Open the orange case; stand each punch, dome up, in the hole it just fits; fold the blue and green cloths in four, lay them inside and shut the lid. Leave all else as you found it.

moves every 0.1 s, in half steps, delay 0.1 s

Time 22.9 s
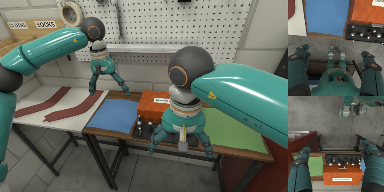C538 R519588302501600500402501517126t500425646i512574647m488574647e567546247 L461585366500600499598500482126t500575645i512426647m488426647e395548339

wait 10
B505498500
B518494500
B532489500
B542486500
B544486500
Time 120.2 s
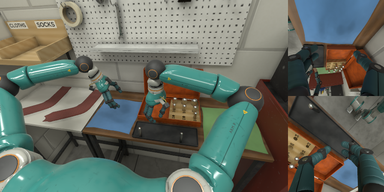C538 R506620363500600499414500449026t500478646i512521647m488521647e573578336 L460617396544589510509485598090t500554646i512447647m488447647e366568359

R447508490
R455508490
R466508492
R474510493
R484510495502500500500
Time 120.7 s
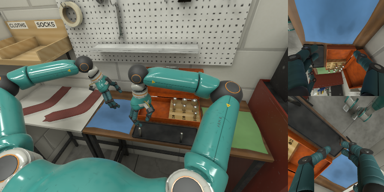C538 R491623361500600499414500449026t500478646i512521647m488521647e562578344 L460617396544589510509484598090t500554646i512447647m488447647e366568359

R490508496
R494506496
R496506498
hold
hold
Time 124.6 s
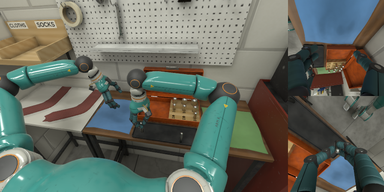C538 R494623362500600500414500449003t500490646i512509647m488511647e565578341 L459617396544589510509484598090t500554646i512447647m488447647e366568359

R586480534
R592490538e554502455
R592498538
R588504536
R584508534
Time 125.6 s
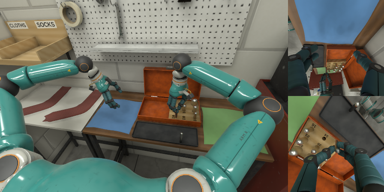C538 R537622379500600500414500449003t500490646i512509647m488511647e585583325 L460617396544589510509484598090t500554646i512447647m488447647e366568359

R531508515
R525508511
R518506507
R514504503
R508504504
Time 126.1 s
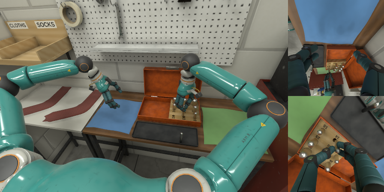C538 R544624382500600500414500449003t500490646i512509647m488511647e586584323 L460617396544589510509484598090t500554646i512447647m488447647e366568359

R504504502
hold
R502502500
hold
hold
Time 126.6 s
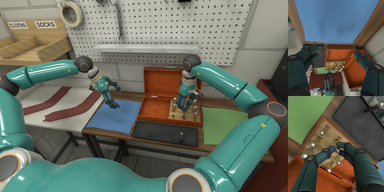C538 R545625382500600500414500449003t500490646i512509647m488511647e586584323 L460617396544589510509484598090t500554646i512447647m488447647e366568359

hold
R500502500500500502500
R500506500500500504500
R500508500
R500506500498500502500
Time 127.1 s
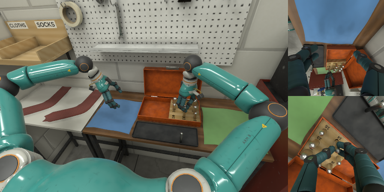C538 R545626382499600500414499449003t500490646i512509647m488511647e587585322 L460617396544589510509484598090t500554646i512447647m488447647e366568359

R500508500498500502500
R500512500
R502514500
R502514500
R500516500
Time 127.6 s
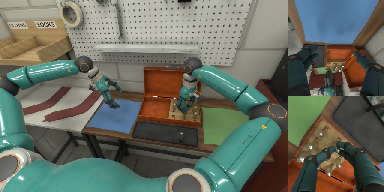C538 R546629382498600499414497449003t500490646i512509647m488511647e587586322 L460617396544589510509485598090t500554646i512447647m488447647e366568359

R498516500
R500514500
R500510500
R500506500
R500504500
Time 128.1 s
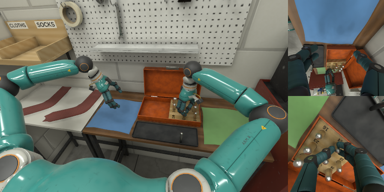C538 R546633382498600499414497449003t500490646i512509647m488511647e587587322 L460617396544589510509485598090t500554646i512447647m488447647e366568359

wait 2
R500500500
hold
Rt500502499
Rt500501500i500499500m500499500
Rt500499500i500501500m500501500
Rt500498500i500502500m500502500
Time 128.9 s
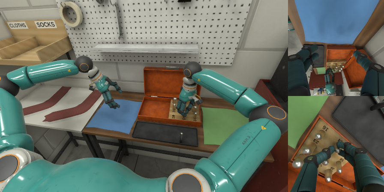C538 R546633382498600499414497449004t500489646i512509647m488511647e588588322 L460617396544589510509485598090t500554646i512447647m488447647e366568359

Rt500497500i500504500m500504500
Rt500496500i500505500m500505500
Rt500494500i500507500m500506500
Rm500503500
hold
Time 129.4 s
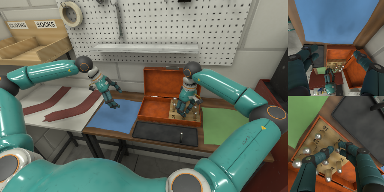C538 R546633382498600499414497449015t500484646i512516647m488517647e588587322 L460617396544589510509484598090t500554646i512447647m488447647e366568359

hold
R500498500
R500488500
R500476500
R500466498e496482500
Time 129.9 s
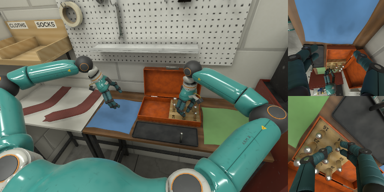C538 R546631382498600499414497449019t500482646i512518647m488517647e587587322 L460617396544589510509485598090t500554646i512447647m488447647e366568359

R500462498e496476498
R500474500e498486498
Re498498502
R500500500
hold
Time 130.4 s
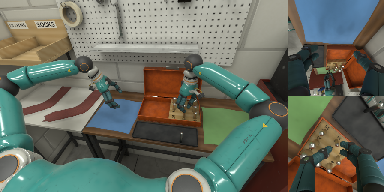C538 R546625382498600499414497449019t500482646i512518647m488517647e587584322 L460617396544589510509485598090t500554646i512447647m488447647e366568359

R498498494t500497500i500502500m500503500
R493488472
R487476447
R483476433
R481482431
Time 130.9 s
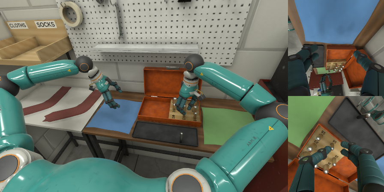C538 R543621372498600499414498449024t500479646i512520647m488520647e590582317 L460617396544589510509484598090t500554646i512447647m488447647e366568359

R481488435
R479494437500500498500
R479500443
R484504451
R486508461
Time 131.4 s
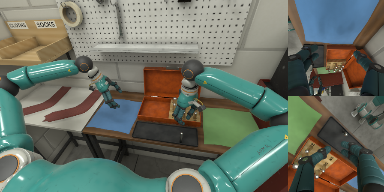C538 R538620357499600500414499449024t500479646i512520647m488520647e592580310 L460617396544589510509485598090t500554646i512447647m488447647e366568359

R488510469
R493514476500500498500
R495514482
R495512488
R498510494
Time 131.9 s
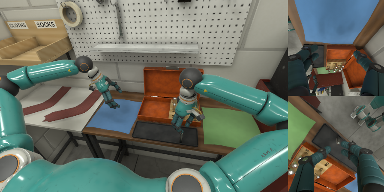C538 R535624350500600500414500449024t500479646i512520647m488520647e594580306 L460617396544589510509485598090t500554646i512447647m488447647e366568359

R500506498
hold
hold
R500514500t500501500i500499500m500499500
R500528498
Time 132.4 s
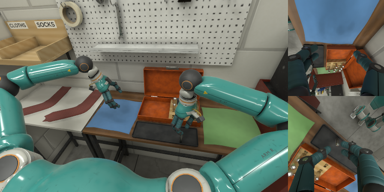C538 R535625349500600500414500449024t500479646i512520647m488520647e594580306 L460617396544589510509484598090t500554646i512447647m488447647e366568359

R500532498
R500528500
R500524500e502500496
R500518500
R500510500
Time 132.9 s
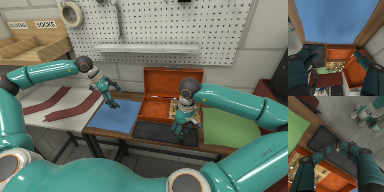C538 R535633349500600500414500449022t500480646i512519647m488519647e595582305 L460617396544589510509484598090t500554646i512447647m488447647e366568359

R500506500
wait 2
Rt500501499i500499499m500498499
Rt500504499i500497499m500496499
Rt500504500i500496500m500495500
Rt500504500i500495500m500495500
Rt500504500i500495500m500495500
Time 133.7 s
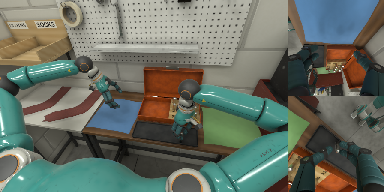C538 R535633349500600500414500449015t500484645i512516647m488515647e595582305 L460617396544589510509485598090t500554646i512447647m488447647e366568359

Rt500505500i500495500m500494500
Ri500495500m500495500
Rt500504500i500495500m500495500
Rt500504500i500495500m500494500
Rt500504500i500495500
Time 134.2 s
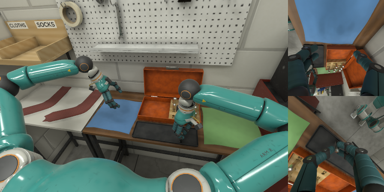C538 R535633349500600500414500449003t500489645i512509647m488509647e595582305 L460617396544589510509484598090t500554646i512447647m488447647e366568359

Rt500501499i500499499m500498499
Rt500502499i500499499
hold
Rt500504499i500497499m500497499
hold
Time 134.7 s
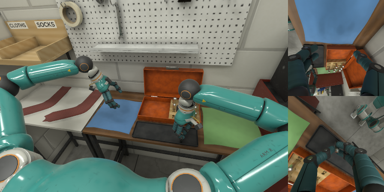C538 R535633349500600500414500449001t500490645i512508647m488508647e595582305 L460617396544589510509485598090t500554646i512447647m488447647e366568359

hold
R500496500
R500490500
R500484500
R500476502
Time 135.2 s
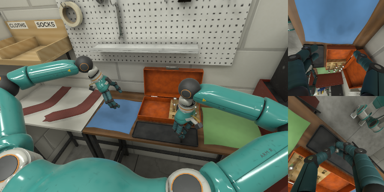C538 R535632349500600500414500449001t500490646i512508647m488508647e595582305 L460617396544589510509485598090t500554646i512447647m488447647e366568359

R499456512
R497440526
R496448542
R495468556
R493486566
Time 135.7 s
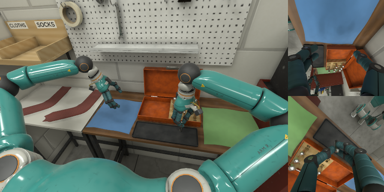C538 R535620358500600500414500449001t500490646i512508647m488508647e591579313 L460617396544589510509484598090t500554646i512447647m488447647e366568359

R493498568
R495506564
R495512562e476504537
R495514556
R494512548
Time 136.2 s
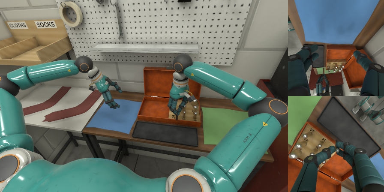C538 R533621375500600499414499449001t500490646i512508647m488508647e584581325 L460617396544589510509485598090t500554646i512447647m488447647e366569359

R496510540
R498510534
R497510526
R497508518
R499506512
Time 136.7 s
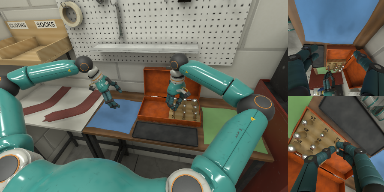C538 R532624384500600500414500449001t500490646i512508647m488508647e580583330 L460617396544589510509484598090t500554646i512447647m488447647e366569359

R500504508
R500504504
hold
hold
hold
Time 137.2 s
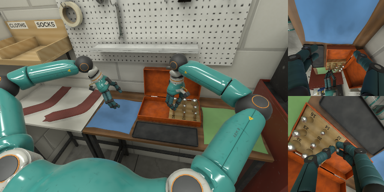C538 R532625385500600500414500449001t500490646i512508647m488508647e580584331 L460617396544589510509485598090t500554646i512447647m488447647e366569359

R500504500
R500508500500500502500
R500510500
R500508500498500502500
R502508500
R500510500
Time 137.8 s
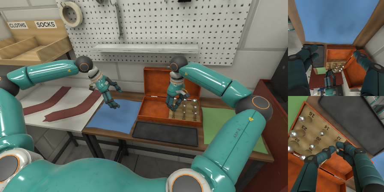C538 R532627385499600499414499449001t500490646i512508647m488508647e580585330 L460617396544589510509485598090t500554646i512447647m488447647e366569359

R500512500
R500514500
R500518500
R500518500
R500514500
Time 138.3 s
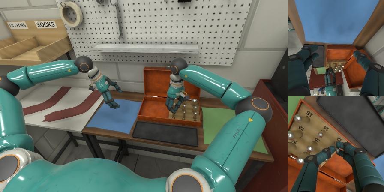C538 R532631385498600499414498449001t500490646i512508647m488508647e581587330 L460617396544589510509484598090t500554646i512447647m488447647e366569359

R500510500
R500506500500500502500
R500504500
hold
hold
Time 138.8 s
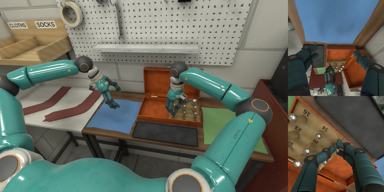C538 R532633385498600499414498449001t500490646i512508647m488508647e581588330 L460617396544589510509484598090t500554646i512447647m488447647e366569359

hold
Rt500502499i500499499m500498499
Rt500499500i500499500m500499500
Rt500498500i500502500m500502500
Rt500497500i500503500m500503500
Rt500496500i500505500m500505500
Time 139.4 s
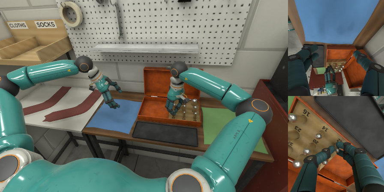C538 R532633385498600499414498449003t500488646i512509647m488509647e581588330 L460617396544589510509485598090t500554646i512447647m488447647e366569359

Rt500494500i500508500m500509500
Ri500506500m500507500
hold
Rt500499500
hold
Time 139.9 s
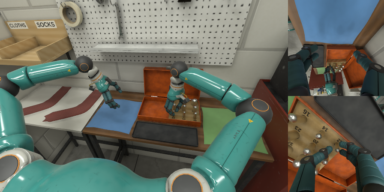C538 R532633385498600499414498449017t500482646i512516647m488517647e581587330 L460617396544589510509484598090t500554646i512447647m488447647e366569359

R500494500
R500484500
R500470500m500499500
R500456500
R500460500
R500482500
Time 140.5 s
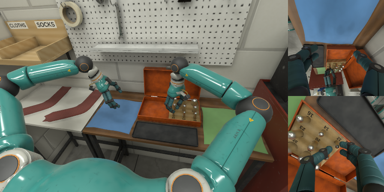C538 R532627385497600499414497449017t500482646i512516647m488517647e580585330 L460617396544589510509485598090t500554646i512447647m488447647e366569359

hold
hold
hold
R500500500
B500504500
B500511500
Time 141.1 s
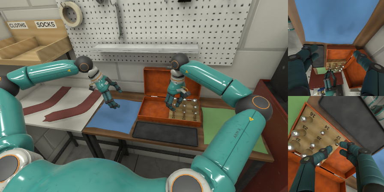C538 R532625385497600499414497449017t500482646i512516647m488516647e580584330 L459617396544589510509484598090t500554646i512447647m488447647e365569359

B500519500
B500526500
B500530500
B500531500
B500530501
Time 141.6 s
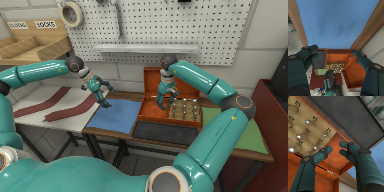C538 R518624388498600499414497449017t500482646i512516647m488516647e566584333 L445617399544589510509484598090t500554646i512447647m488447647e351569362

B500527501
B500523500
B500517500
B500509500
hold
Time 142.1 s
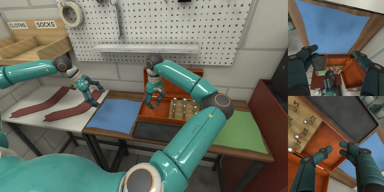C538 R507624390498600499414498449017t500482646i512516647m488516647e555584335 L434617400544589510509485598090t500554646i512447647m488447647e341569363

hold
hold
hold
hold
hold
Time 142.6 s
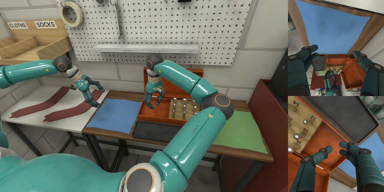C538 R507624390498600499414497449017t500482646i512516647m488516647e555584335 L434617400544589510509485598090t500554646i512447647m488447647e341569363

hold
R463500512500492500500t500492500i500508500m500508500 L496520508498502506500t500490500i500509500m500509500
R427500525500482500500t500491500i500510500m500510500 L495538514498502510500t500486500i500512500m500512500
R421504530500478498500 L493544520499502512500t500488500i500512500m500512500
R431510527502478500500 L495540522499504512500i500512500m500512500
R443514525502480500500 L497536520499504512500i500512500m500512500
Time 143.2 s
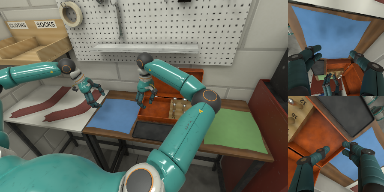C538 R495625394498600499420498440033t500474646i512524647m488524647e547585343 L433623403539592508511486598068t500542646i512457647m488457647e343570366

R453518524500480500500 L499534522499502512500t500497500i500512500m500512500
R461522526500478500500 L499530526499502512500t500490500i500510500m500510500
R467524528502478500500 L499526526499504512500t500488500i500505500m500505500
R473524525502480500500 L499524526499502514500t500496500i500501500m500501500
R479524525502480500500 L501522528499502512500t500494499i500507499m500507499
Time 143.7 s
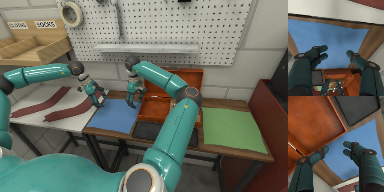C538 R483630401499600499434498425036t500473646i512526647m488526647e536587351 L433632409528596505516490598044t500533646i512472647m488472647e350573370

R485522527502480500500 L503520528499504512500t500496500i500502500m500502500
R489522527500480500500 L503516528499504512500t500492498i500505499m500505499
R491520526500478500500 L503514528499502512500t500498500i500499500m500499500
R493518526502478500500 L503514528499502512500
R497516526502480500500 L503512528499502512500
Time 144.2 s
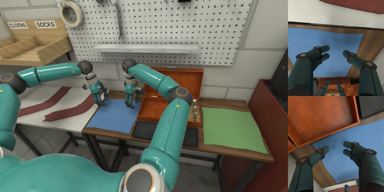C538 R478637409499600499452498413036t500473646i512526647m488526647e528591355 L433638418516599503520494598033t500526645i512476646m488476646e362575376

R499514524502480498500 L503510528499502512500
R499512524502478498500 L505508526499504514500
R501508524502480500500 L505506524499504514500
R503506522500480500500 L505504522499502512500
R503506520500482500500 L503504520498502510500
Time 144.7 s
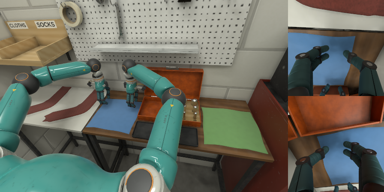C538 R478640416500600500469500405036t500473646i512526647m488526647e523592357 L434640425504600500523499597035t500527645i512475646m488475646e374577378

R501504516502490500500 L503504516
R501502512 L502504510
L500502504
R500500502 L500500502
hold
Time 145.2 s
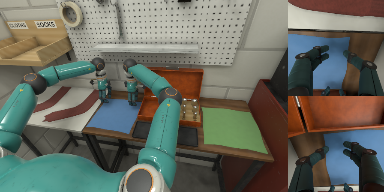C538 R479641419500600500476500403036t500473646i512526647m488526647e521593358 L434641428500600500524500597035t500527645i512475646m488475646e378578379

hold
R498510498 L500510500
R496520496 L500520498
R498524498 L498522498e498502500
R500518500 L500516500
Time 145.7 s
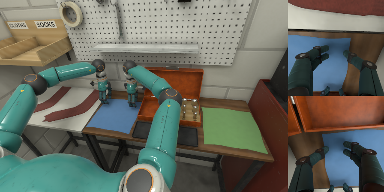C538 R478644419500600500476500403036t500473646i512526647m488526647e521594358 L434644428500600500524500597035t500527645i512475646m488475646e378579379

R500512500 L500510500
R500508500 L500510500
R500510500
R500512500 L500508500
Rm500500499 Li500499501
Rm500501500 Lm500499501
L500508502i500498501
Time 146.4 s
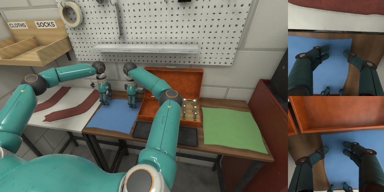C538 R478645418500600501476501403036t500473646i512526646m488526646e521595358 L434645428500600500524500597035t500527645i512475646m488475646e378580379

hold
Li500498501m500498501
R500508500 L500506502
R500506500t500502500i500498501m500498500 Lt500498501i500501501m500501501
Rt500506498i500496499m500496499 L500504500t500495499i500504499m500504499
Rt500513496i500492498m500491498 Lt500488497i500509498m500509498
Rt500516495i500489497m500489497 Lt500486495i500512497m500512497
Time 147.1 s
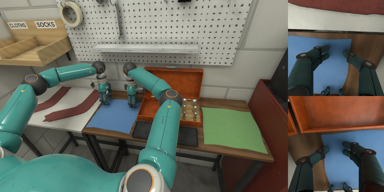C538 R478645418500600500476500403030t500476645i512524646m488524646e521595358 L434645427500600500524500597031t500524645i512476646m488476646e378580379

Rt500510497i500492498m500492498 Lt500491497i500507498m500508498
Rt500503500i500496500m500496500 Lt500498500i500503500m500504500
Rt500490504i500506503m500505502 Lt500502502m500500501
Ri500508504m500507503 Lt500505503i500497502m500497502
Rt500495502i500505502m500504502
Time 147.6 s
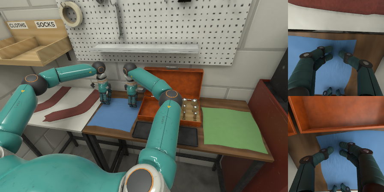C538 R478645419500600500476500403019t500481644i512517645m488518645e521595358 L434646428500600500524500597014t500516644i512484645m488485645e378580379

R500502500t500504500i500500501m500499501 Lt500504502i500496502m500496502
Rt500509498i500496499m500494499 Lm500496502
Rt500510497i500494498m500493498 Lt500504502i500496502m500496502
Rt500512495i500491497m500490497 Lt500499500i500500501m500501500
Rt500508497i500493498 Lt500492498i500505499m500506499
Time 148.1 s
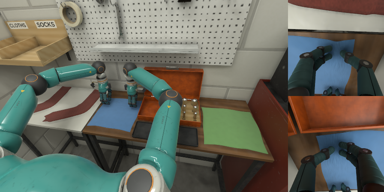C538 R478646418500600500476500403004t500491642i512512644m488512644e521595358 L435645428500600500524500597019t500519645i512483646m488483646e378580379

Rt500494503i500505502m500504502 Lt500487495i500509497m500510497
Rt500488505i500506503m500507503 Li500509497m500509497
Rt500492504i500505503m500505503 Lt500490496i500509497m500509497
Rt500502500i500500501m500499500
Rt500510497i500495499m500494498 Lt500497500i500503500m500503499
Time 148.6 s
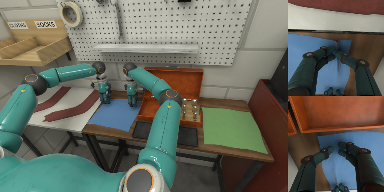C538 R478645419500600500476500403011t500486644i512514645m488513646e521595358 L434646428500600500524500597000t500506641i512492643m488492644e378580379

Rt500513495i500492497m500491497 Lt500500501i500501500m500502500
Rt500511495i500491497m500491497 Lt500495499i500505499m500505499
Rt500508497i500492498m500493498 Lt500493498i500507498m500507498
Rt500494505i500504503m500503503 Lt500493497
Rt500495505i500502503m500502503 Lt500492496i500508497m500508497
